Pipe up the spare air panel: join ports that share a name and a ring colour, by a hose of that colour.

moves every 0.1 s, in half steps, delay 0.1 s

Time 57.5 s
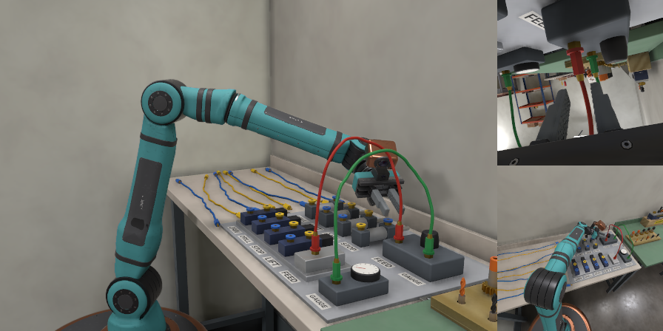C513 R583585505513539409599503515026

R430474613505456583500
R418486623507446596500
R414494628507438603500
R411498631508434605500
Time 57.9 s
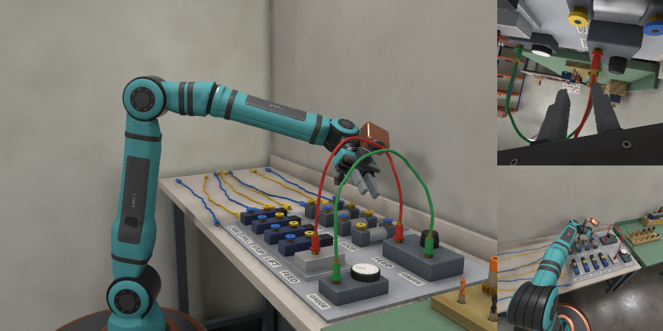C513 R572580523515548413581544538026

R411498631507428603500
R411498631507424601500
R411500631506420598500
R411504631505418596524
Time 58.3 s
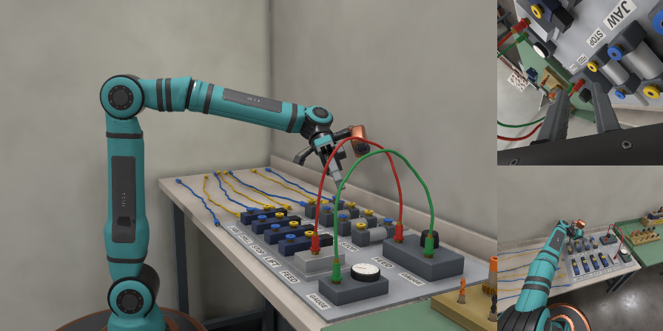C513 R558580544517560422524575562026

R411510631506414592500
R411518631505412589500
R411524631505408585500
R411528631503404582500
